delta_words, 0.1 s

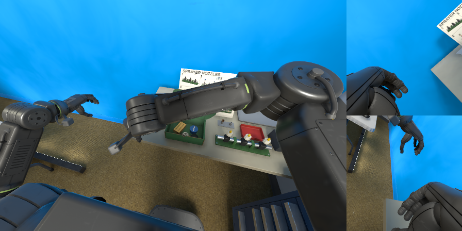R -126 342 219, 0 100 0, -66 0 75, 21, tips 13 23 105, 18 56 105, 3 56 105, -11 57 103, -23 58 92. L -358 359 377, 10 91 41, -20 42 -88, 49, tips 12 -8 104, 18 -69 105, 3 -70 105, -10 -70 102, -22 -69 93. Base. Camera 636, 0 73 68, 100 0 0

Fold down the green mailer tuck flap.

R right 2 down 1 away 3 cw 1 close 1t500500500i500499500m500500500r500500500l500500500 L right 3 away 3 tipaway 0 close 1t500500499i500500500m500500500r500499500l499498498 B500500500
